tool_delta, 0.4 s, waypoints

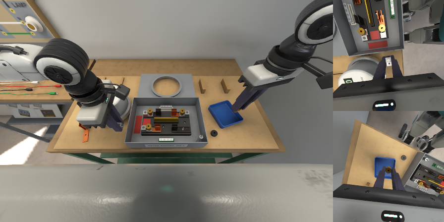R 267 334 234, 0 100 0, -96 0 -27, 22. L -178 379 179, 1 100 0, 1 0 -100, 19. Base. Head 0 57. Camera 475, 0 84 54, 100 0 0

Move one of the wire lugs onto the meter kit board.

R500500500500500500479 L493500560500499500481 B500500500 E500499
